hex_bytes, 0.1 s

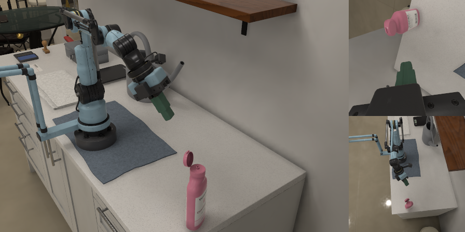R -18 483 837, 51 85 -17, -77 53 34, 0. Camera 779, 0 50 86, 100 0 0

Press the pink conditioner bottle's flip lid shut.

8BA7E188C8698677FCFEC
